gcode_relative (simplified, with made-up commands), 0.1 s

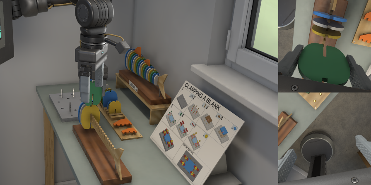R 581 -252 442, 0 0 -100, 0 -100 0, 110. L 432 242 221, 0 0 -100, 84 55 0, 77. Base. Camera 870 -1209 835, -16 92 -37, 98 19 7

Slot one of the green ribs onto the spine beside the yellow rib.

T2 G91 G1 X0.0 Y0.0 Z-10.3 A0.0 B0.0 C0.2 S70.7
